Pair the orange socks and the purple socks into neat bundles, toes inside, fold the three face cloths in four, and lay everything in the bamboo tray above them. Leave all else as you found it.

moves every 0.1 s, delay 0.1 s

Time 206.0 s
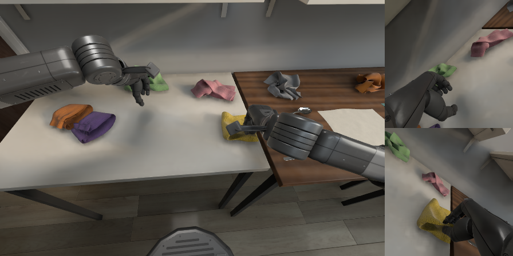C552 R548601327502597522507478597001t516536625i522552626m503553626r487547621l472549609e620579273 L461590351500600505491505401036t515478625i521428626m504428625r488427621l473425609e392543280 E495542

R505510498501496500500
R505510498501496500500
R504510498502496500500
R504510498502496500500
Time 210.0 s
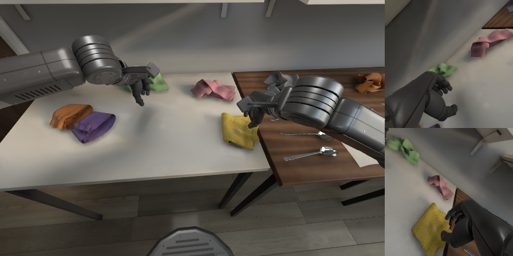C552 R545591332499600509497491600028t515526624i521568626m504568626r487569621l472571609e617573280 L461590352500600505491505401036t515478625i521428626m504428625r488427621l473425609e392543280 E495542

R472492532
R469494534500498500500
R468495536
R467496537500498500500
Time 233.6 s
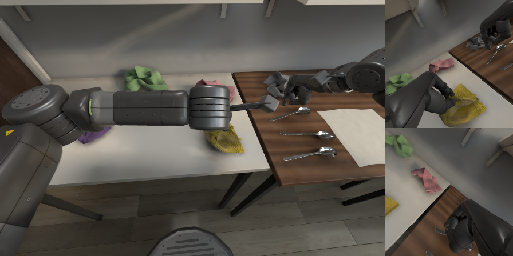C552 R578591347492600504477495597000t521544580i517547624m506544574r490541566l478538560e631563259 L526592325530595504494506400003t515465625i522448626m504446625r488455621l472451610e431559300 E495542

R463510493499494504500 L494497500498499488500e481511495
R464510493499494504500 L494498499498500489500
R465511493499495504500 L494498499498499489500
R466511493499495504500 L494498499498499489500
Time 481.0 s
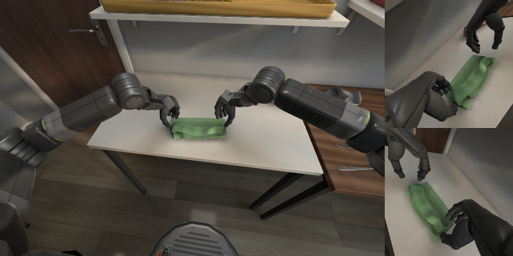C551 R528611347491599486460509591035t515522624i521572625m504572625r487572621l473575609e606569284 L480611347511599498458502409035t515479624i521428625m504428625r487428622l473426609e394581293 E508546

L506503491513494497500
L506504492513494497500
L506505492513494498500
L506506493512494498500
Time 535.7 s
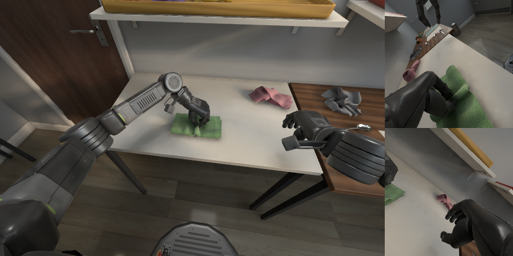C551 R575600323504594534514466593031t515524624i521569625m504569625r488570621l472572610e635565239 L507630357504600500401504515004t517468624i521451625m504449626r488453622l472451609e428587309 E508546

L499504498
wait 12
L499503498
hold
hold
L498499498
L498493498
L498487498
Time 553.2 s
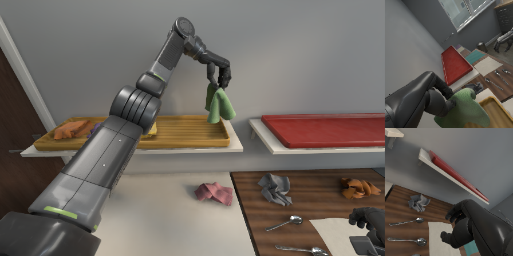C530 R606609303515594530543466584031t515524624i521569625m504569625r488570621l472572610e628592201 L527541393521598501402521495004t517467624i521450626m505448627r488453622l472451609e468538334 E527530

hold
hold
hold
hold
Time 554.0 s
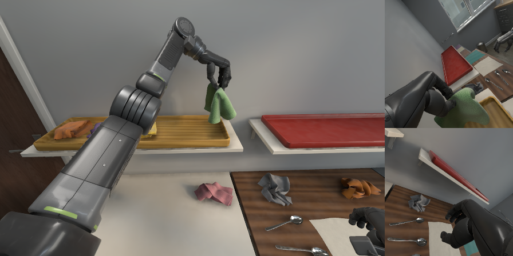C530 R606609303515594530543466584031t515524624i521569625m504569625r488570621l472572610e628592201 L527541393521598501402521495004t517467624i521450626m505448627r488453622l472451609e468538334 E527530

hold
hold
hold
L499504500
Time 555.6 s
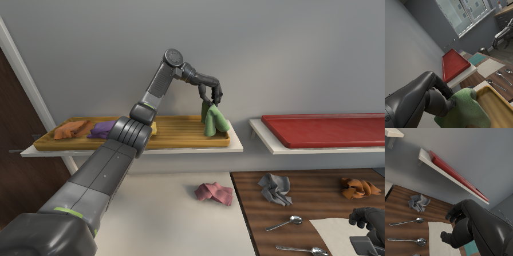C530 R606609303515594530543466584031t515524624i521569625m504569625r488570621l472572610e628592201 L520559396535594500406535498003t517467624i521449626m505448627r488453622l472451609e456563339 E527530

L480509499500501492500
L480507499500501492500
L480506499500501493500
L480506499500501493500
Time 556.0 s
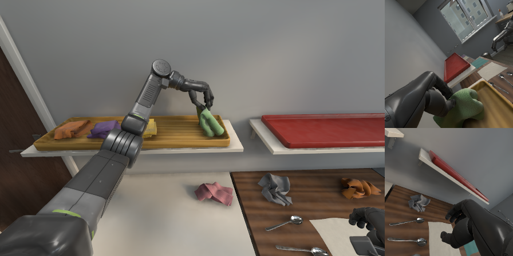C530 R606608303515594530543466584031t515524624i521569625m504569625r488570621l472572610e628592201 L513562396544590500410544500003t517466624i521449626m505447627r488453622l472451609e449571338 E527530

L480505498500501493500
L481503498500501493500
L481502498500500494500
L483501498500500495500
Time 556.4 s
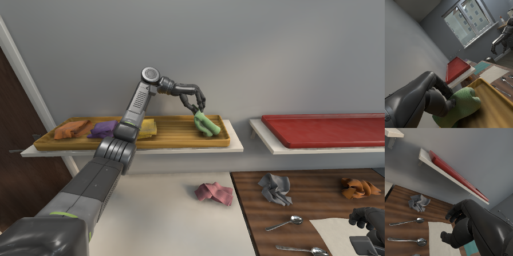C530 R606608303515594530543466584031t515524624i521569625m504569625r488570621l472572610e628592201 L506564396552585500415552500003t517466624i521448626m505447627r488453622l472451609e444576337 E527530

L485500498500500495500
L491499498
hold
hold
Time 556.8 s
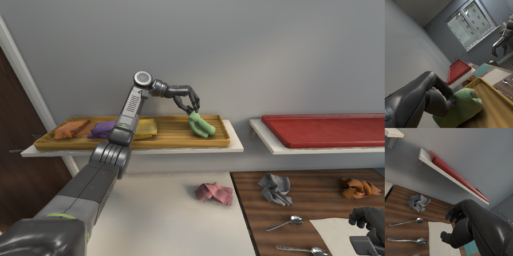C530 R606608303516594530543466584031t515524624i521569625m504569625r488570621l472572610e628592201 L503564396556583500417556500003t517466623i521448626m505447627r488453622l472451609e441578336 E527530

hold
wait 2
L501499498
hold
hold
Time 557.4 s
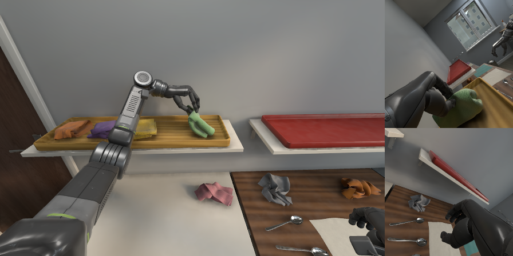C530 R606608303516594530543466584031t515524624i521569625m504569625r488570621l472572609e628592201 L503564395556583500417556500003t517466623i521448626m505447627r488453622l472451609e441578336 E527530

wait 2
Le496498500
Le489495499
Le484492499
Le482489499
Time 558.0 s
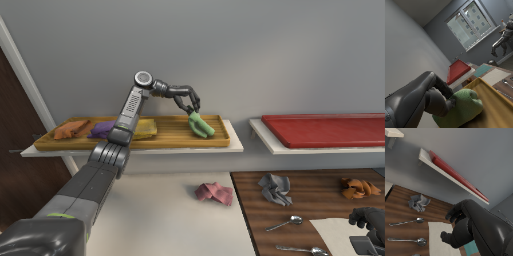C530 R606609303515594530543466584031t515524624i521569625m504569625r488570621l472572610e628592201 L503564395556583500417556500003t517466623i521448626m505447627r488453622l472451609e438577336 E527530

Le481488498
Le483487498
Le485486499
Le486486498
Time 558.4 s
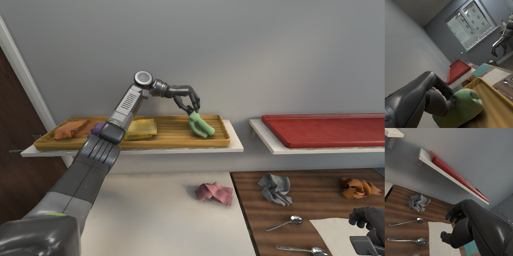C530 R606608303516594530543466584031t515524624i521569625m504569625r488570621l472572610e628592201 L503564395556583500417556500003t517466623i521448626m505447627r488453622l472451609e431572335 E527530

Le487486498
Le488487497
Le490485499
Le491486498
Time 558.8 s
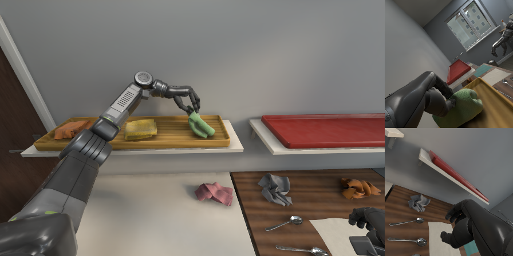C530 R606609303516594530543466584031t515524624i521569625m504569625r488570621l472572610e628592201 L503565395556583500417556500003t517466623i521448626m505447627r488453622l472451609e426566334 E527530

hold
hold
hold
hold
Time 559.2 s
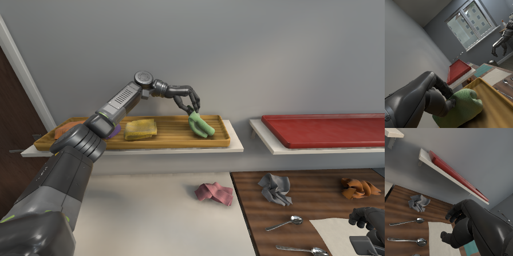C530 R606609303516594530543466584031t515524624i521569625m504569625r488570621l472572610e628592201 L503565395556583500417556500003t517466623i521448626m505447627r488453622l472451609e425564334 E527530

L495500498500500498500
L490500498500500496500
L486501499500500495500
L485502499500500496500
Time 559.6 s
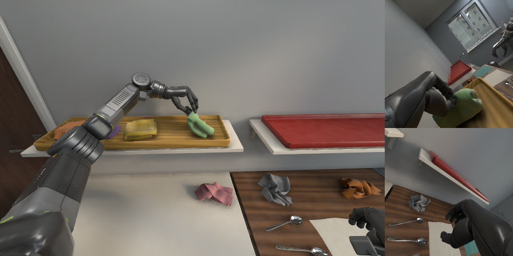C530 R606609303515594530543466584031t515524624i521569625m504569625r488570621l472572610e628592201 L500565395559581500419559500003t517466623i521448626m505447627r488453622l472451609e423566333 E527530

L484503498500500496500
L483503498500500496500
L483504498500501496500
L482504499
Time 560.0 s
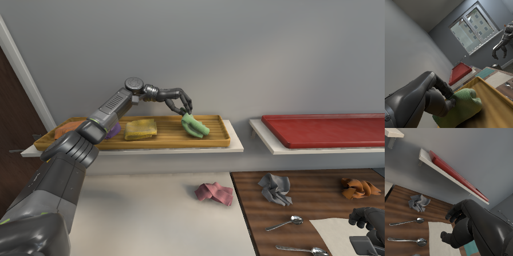C530 R606609303516594530543466584031t515524624i521569625m504569625r488570621l472572610e628592201 L494566395563578500422563500003t517466623i521448626m505447627r488453622l472451609e419569331 E527530

L482505499500500498500
L482505498
L481506498500500500500
L482506498500500501500
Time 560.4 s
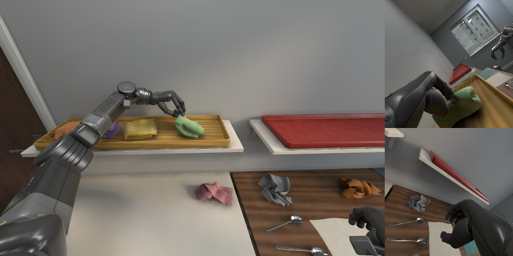C530 R606609303516594530543466584031t515524624i521569625m504569625r488570621l472572610e628592201 L487569395564577500423564500003t517466623i521448626m505447627r488453622l472451609e416570329 E527530

L482507498500500503500
L484507498500500504500
L485507498500500504500
L487508498500500505500e494496497
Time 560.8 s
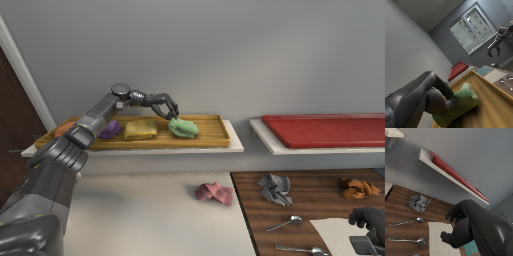C530 R607609303516594530543466584031t515524624i521569625m504569625r488570621l472572610e628592202 L480572395561579499421561500003t517466623i521448626m505447627r488453622l472451609e413570328 E527530

L488509498500500506500e494496496
L489508498501500507500e495494498
L492507498500500507500e498496499
L494505498500500507500
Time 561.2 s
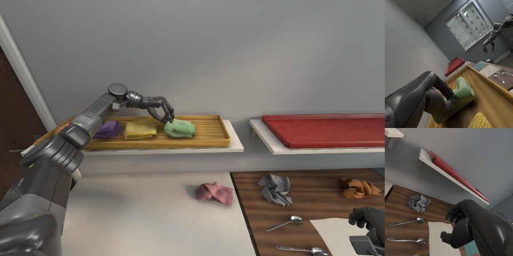C530 R607608303516594530543466584031t515524624i521569625m504569625r488570621l472572610e629592202 L475576395554584500416554500003t517466623i521448626m505447627r488453622l472451609e411568327 E527530

L497503498500500505500
L498501499
hold
L500499499
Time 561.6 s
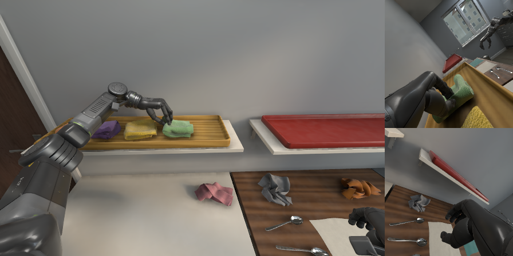C530 R607609303516594530543466584031t515524624i521569625m504569625r488570621l472572610e628592201 L474578395550586500414550500003t517466624i521449626m505447627r488453622l472451609e411568327 E527530

hold
hold
hold
L501498498
hold
L501499498
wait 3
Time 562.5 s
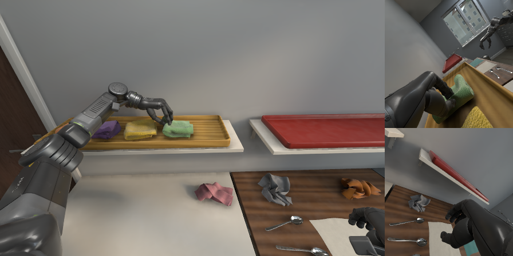C530 R607609303516594530543466584031t515524624i521569625m504569625r488570621l472572610e628592201 L475578395550586500414550500003t517466624i521449626m505447627r488453622l472451609e411568327 E527530

L498499499500500501500
L496500498500500502500
L494501498500500503500
L494501498
L496500499501500502500
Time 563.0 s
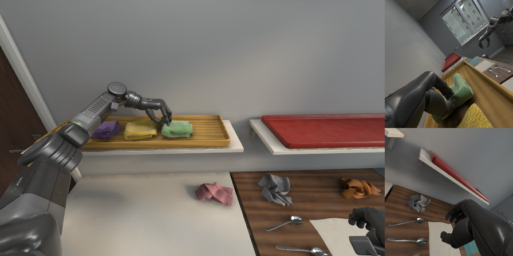C530 R607609303516594530543466584031t515524624i521569625m504569625r488570621l472572610e628592201 L473579395548588499412548500003t517466624i521449626m505447627r488453622l472451609e411567327 E527530

hold
hold
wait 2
Lt501475490i498517493m499510495r500498500l499498500
Lt499488496i500503498m499499497r499490501l499494500
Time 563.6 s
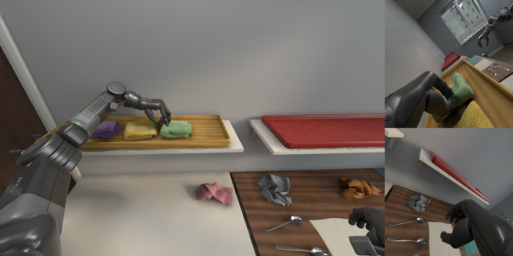C530 R607609303516594530543466584031t515524624i521569625m504569625r488570621l472572610e628592201 L472579395547588500412547501003t517466624i521449626m505447627r488453622l472451609e411567327 E527530

Lt498503500i500488500m499491498r500486500l499483501
Lt498508501i499483500m500486499r500485500l500481500
Lt498510501i499483499m500487499r501491499l501487500
Li499489498m500491500r500492500l501493499
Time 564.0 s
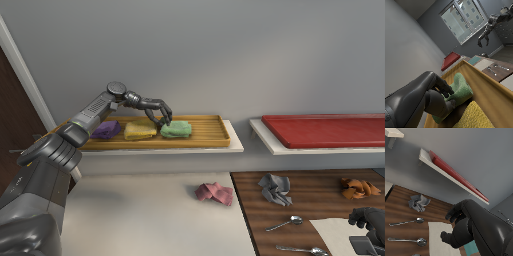C530 R607609303516594530543466584031t515524624i521569625m504569625r488570621l472572610e628592201 L472579395547588500412547501019t516471624i521437626m504437625r488438622l472434610e411567327 E527530

Lt500502500i500497499m500497500r500495500l501497500
hold
Li500501501l500499500
hold
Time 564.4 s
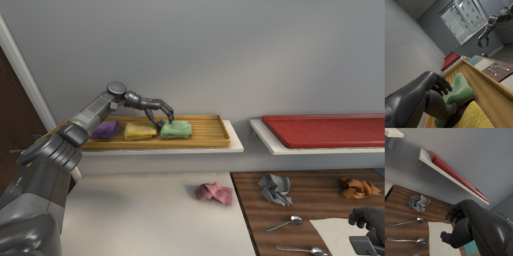C530 R607609303516594530543466584031t515524624i521569625m504569625r488570621l472572610e628592201 L472579395547588500412547501029t515475625i521431626m504431625r488431622l472429609e411567327 E527530

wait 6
L498494498
L496488498499500501500
L495483498
L496481498500500502500
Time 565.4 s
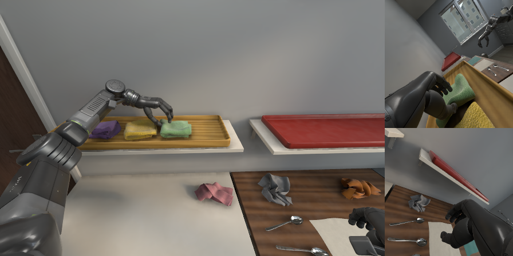C530 R607609303516594530543466584031t515524624i521569625m504569625r488570621l472572610e629592201 L471576395546589499411546500029t515475625i521431626m504431625r488431622l472429609e411566327 E527530

L496479496500498502500
L496478494500496502500
L497477493500494502500
L498477491500494503500
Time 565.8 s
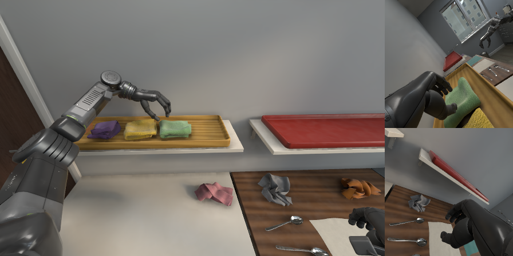C530 R607609303516594530543466584031t515524624i521569625m504569625r488570621l472572610e628592201 L469568393544590501410544496029t515475625i521431626m504431625r488431622l472429609e409563326 E527530

L499478489500493503500
L499480488500493503500
L500482486500493502500
L500483486500494502500
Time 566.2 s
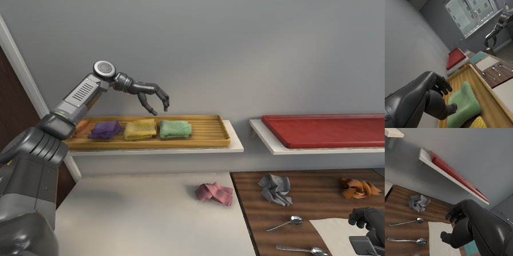C530 R607609303516594530543466584031t515524624i521569625m504569625r488570621l472572610e628592202 L469561389540592505409540487029t515475625i521431626m504431625r488431622l472429609e405561323 E527530

L500485486500495502500
L500488488500495501500
L500493492
hold
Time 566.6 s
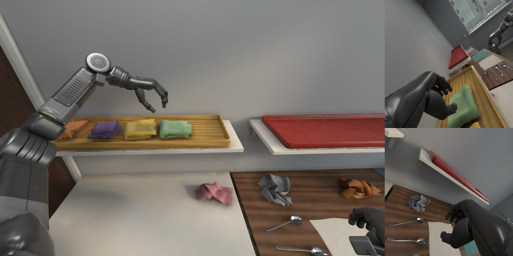C530 R607609303516594530543466584031t515524624i521569625m504569625r488570621l472572610e629592202 L468556385538592508410538482029t515475625i521431626m504431625r488431622l472429609e401560320 E527530

hold
L501499499
hold
B497501505
L500498498500500501500 B488506519
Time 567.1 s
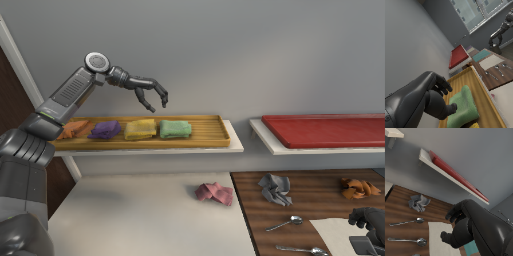C530 R606609303515594530543466584031t515524624i521569625m504569625r488570621l472572610e628592201 L469556385538592507410538482029t515475625i521431626m504431625r488431622l472429609e400560319 E527530

B477511537
L494497495 B469514549
B468514550
L496499497500500499500 B474511540
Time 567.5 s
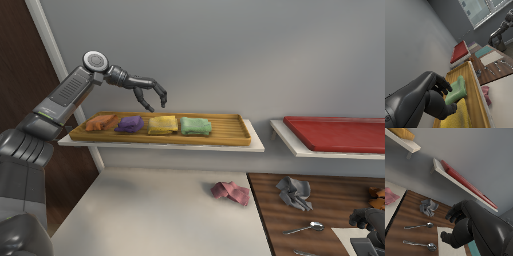C530 R606608302516594531543466584031t515524624i521569625m504569625r488570621l472572610e629591201 L468556384537593508409538481029t515475625i521431626m504431625r488431622l472429609e401559319 E527530

B485507523
hold
L512501506
hold
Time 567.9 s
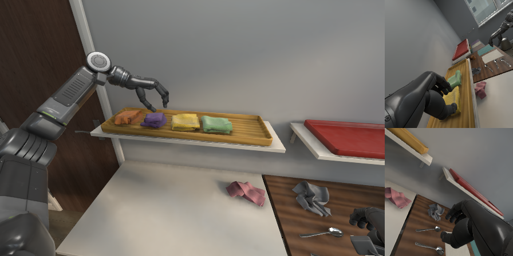C530 R608609304516594530543466584031t515524624i521569625m504569625r488570621l472572610e629592202 L470556386537593507409538481029t515475625i521431626m504431625r488431622l472429609e402560321 E527530

hold
hold
hold
hold
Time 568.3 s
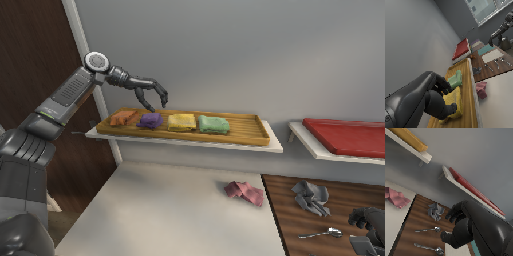C530 R606608303516594531543466584031t515524624i521569625m504569625r488570621l472572610e629592201 L468556385537592507409538481029t515475625i521431626m504431625r488431622l472429609e401559320 E527530

hold
hold
hold
R500499500 L500499497
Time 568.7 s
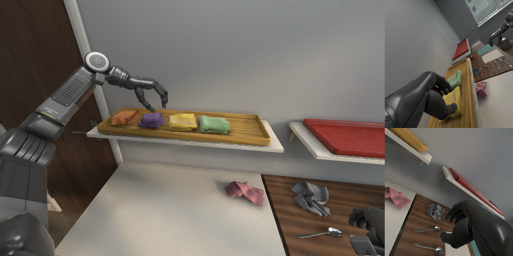C530 R606609303516594530543466584031t515524624i521569625m504569625r488570621l472572610e628592201 L468556385537593507409538481029t515475625i521431626m504431625r488431622l472429609e401559320 E527530

R497499502 L497499487500498499500
R494499504501499500500 L495500477501496499500
R492499507 L495502468501495499500
R491499508501499499500 L496504464501495498500
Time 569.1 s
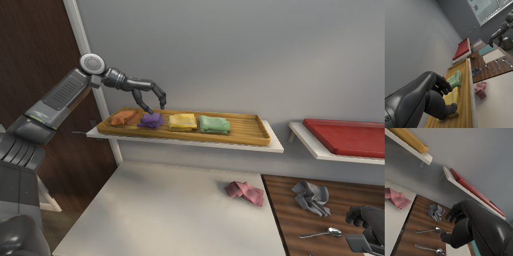C530 R605609305515594531542465584031t515524624i521569625m504569625r488570621l472572610e628593204 L467557378538592510411539478029t515475625i521431626m504431625r488431622l472429609e394560313 E527530

R490499509501499499500 L498506463500495497500
R490499510502499499500 L500508465500495497500
R491499511 L504510470501495498500
R491500511502498500500 L507512476501495498500
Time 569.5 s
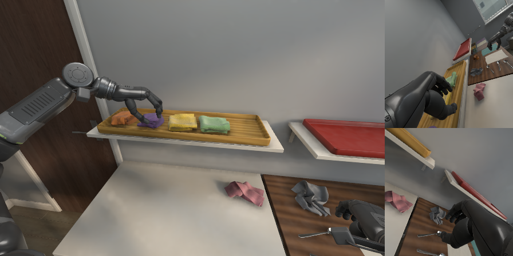C530 R601609309516593533541463584031t515524624i521569625m504569625r488570621l472572610e626597210 L467560366540591513414542472029t515475625i521431626m504431625r488431622l472429609e384559300 E527530

R491500511 L512515484501496497500
R491500511502498499500 L516519490501496496500
R492499511502498499500 L520524493501497496500
R492500511502498499500 L522529493502497496500
